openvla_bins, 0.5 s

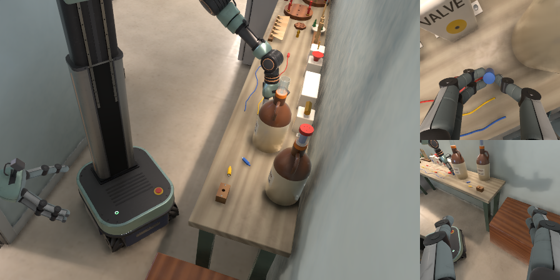R -368 126 876, 81 23 54, 26 69 -67, 126, tips 0 -75 146, 12 74 147, -12 74 147. L 259 -115 1487, 9 80 59, -74 45 -50, 13, tips 0 16 145, 12 -16 146, -12 -13 147. Base. Camera 1028, 8 -68 -73

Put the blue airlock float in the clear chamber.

128 128 128 128 128 128 255 128 128 128 128 128 128 128 128 128 120 83 87 114 119 92 0 128 127 128 128 130 128 128 129 128 128 128 128
